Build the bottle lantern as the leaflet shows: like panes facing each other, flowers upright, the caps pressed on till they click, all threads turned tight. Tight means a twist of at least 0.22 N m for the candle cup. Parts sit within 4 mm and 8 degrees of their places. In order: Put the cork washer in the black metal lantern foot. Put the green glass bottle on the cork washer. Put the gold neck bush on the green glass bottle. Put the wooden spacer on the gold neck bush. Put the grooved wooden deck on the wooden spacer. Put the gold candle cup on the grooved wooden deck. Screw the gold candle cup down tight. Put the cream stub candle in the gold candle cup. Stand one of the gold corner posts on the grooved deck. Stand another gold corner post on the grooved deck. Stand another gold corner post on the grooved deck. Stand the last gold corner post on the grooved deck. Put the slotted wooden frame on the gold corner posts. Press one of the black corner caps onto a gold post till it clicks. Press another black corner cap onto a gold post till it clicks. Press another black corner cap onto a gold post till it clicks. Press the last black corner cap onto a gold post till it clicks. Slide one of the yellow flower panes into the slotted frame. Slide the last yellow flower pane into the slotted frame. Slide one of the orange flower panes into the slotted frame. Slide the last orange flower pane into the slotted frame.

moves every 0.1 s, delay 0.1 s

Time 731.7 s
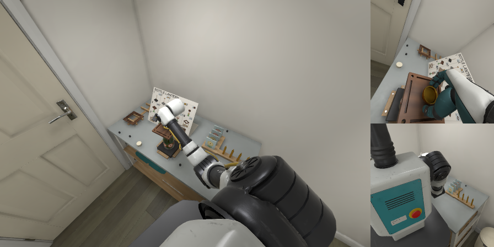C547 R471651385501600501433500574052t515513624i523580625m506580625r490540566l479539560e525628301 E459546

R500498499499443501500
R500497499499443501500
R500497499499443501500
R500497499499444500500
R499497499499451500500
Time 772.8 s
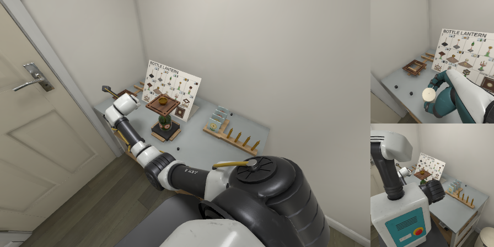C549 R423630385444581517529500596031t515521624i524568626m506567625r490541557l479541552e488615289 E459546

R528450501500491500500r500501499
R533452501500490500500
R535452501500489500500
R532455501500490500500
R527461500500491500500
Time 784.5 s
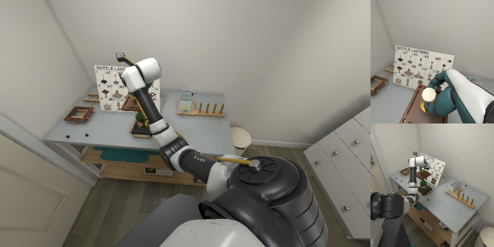C550 R444602384446584502506502600031t515521624i524568626m507567625r490543556l478542551e498613304 E459546

R500509495
R500508498
R500508499
R500506499
R500506498t502511498m499499501
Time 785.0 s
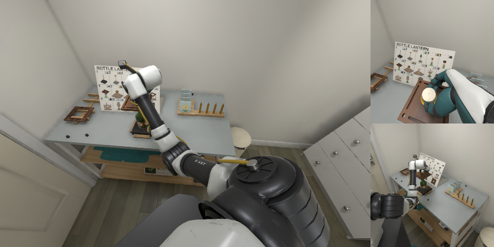C549 R444607383446584501506502600031t515521624i524567625m507567624r490543556l478542551e500616301 E459546

Rt502512498i499493498
Rt502514498i498492498m499498501
hold
R500501498t501513498
R500493498i499492498
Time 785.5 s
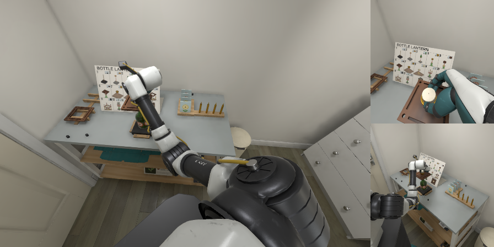C549 R444607383445584502506501600031t516521625i523567625m507567624r490543556l478542551e500616301 E459546

R499486500
R499480504
R499481505t501509498i500493498m500499499
R500489504
R500495502
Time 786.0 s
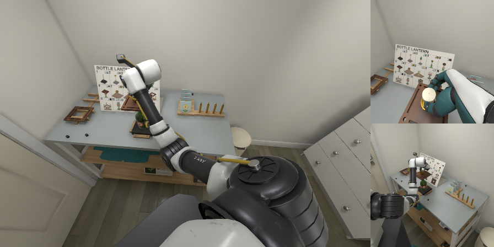C550 R444602384446584501506503600031t515521624i523568625m506567625r490543556l478542551e498612304 E459546

hold
hold
hold
R499506493
R499513488
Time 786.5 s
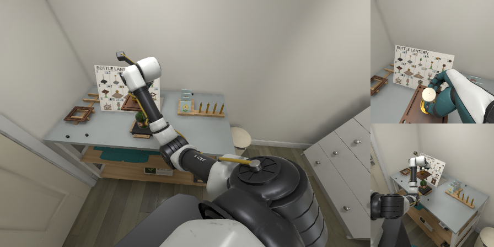C550 R444601385446584501506503600031t515521624i524568625m506568625r490543556l478542551e498612305 E459546

R499515488
R500510494
R500508498
R500509499
R500506499
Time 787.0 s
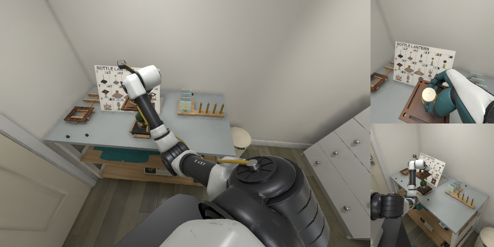C549 R444607382446584501506502600031t515521624i524568625m507567624r490543556l478542551e499616301 E459546

Rt502511498m500499501
Rt502513498i498493499
Rt502514498i498492499m499498501
hold
R500500498i499492498
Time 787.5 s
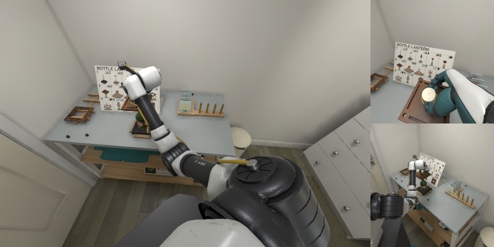C549 R444608383445584502506501600031t516521625i523568626m507567624r490543556l478542551e500616301 E459546

R500493498t501513497
R500485500
R499480504
R499481505t501509498i499493498m500498499
R499489504
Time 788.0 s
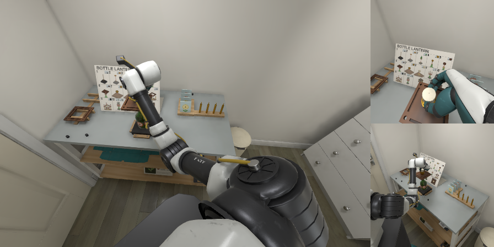C550 R444603384446584501506503600031t515522624i523568626m506567626r490543556l478542551e498614303 E459546

hold
R500498500
hold
R500498499
hold
R502498498
R512499496
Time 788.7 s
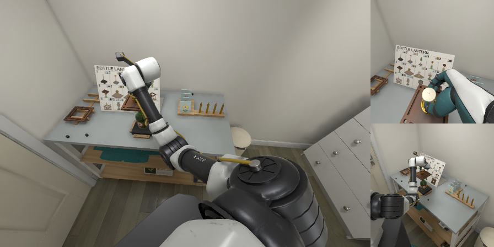C550 R444601385446584501506503600031t515521624i523568626m506567625r490543556l478542551e498612305 E459546

R523502493
R531506491
R530510490
R520516493
R508522496
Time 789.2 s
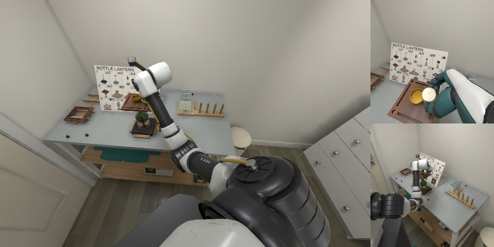C550 R455605382446584501506503600031t515521624i523568626m506567625r490543556l478542551e507617304 E459546

R501522498t500509499
R499518499
R500509499
hold
Rt501511498
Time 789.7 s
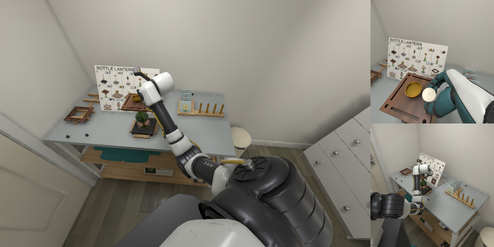C550 R456613382446584501506503600031t514521625i523568625m506567625r490543556l478542551e513622301 E459546

Rt501512498
Rt501513497i499492498
Rt500506499i500496499m500499500
Rt500499500i500499500m500499500
Rt500497500i500502500m500502500
Rt500496500i500504500m500505500
Rt500491500i500513500m500513500r500499502l500499501
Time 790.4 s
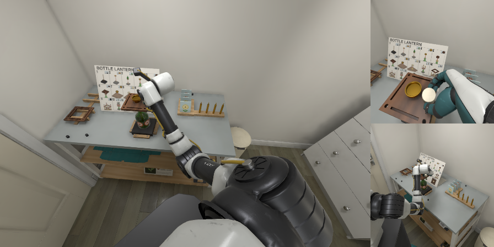C549 R456613382446584501506503600034t514519625i523569626m506567625r490543556l478542551e513622301 E459546

Rt501493500i500511500m500516501r500497503l500500503
Rt501497500m500515501r500498506l500499504
Rm499511501r500499504l501497504
Rl501498504
Rr500500502l501499504
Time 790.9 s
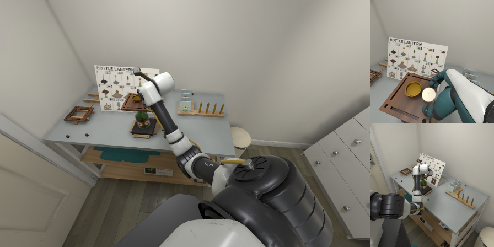C549 R456613382446584501506502600054t515513625i524581626m507583625r490540562l478539556e513622301 E459546

R499499499500500497500m499503501r500500502
R498498498500500493500m499502501r500500502
R496497498500500489500m499501501r500500502
R496496498500500487500m500500501r500500502
R496495498501499485500m500499500
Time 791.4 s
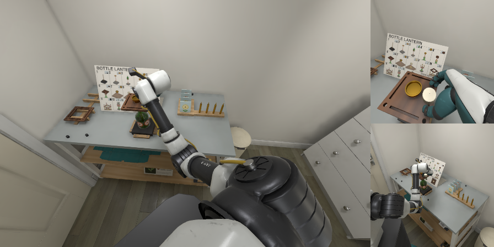C549 R456613382452588501506502600055t515513625i524581626m506585625r490540564l479539559e508620301 E459546

R496494497501499485500m500497500r500500501
R496494497500500485500m500496500
R496496498500500485500m500497500
R497498499499500484500
R497499499499500484500
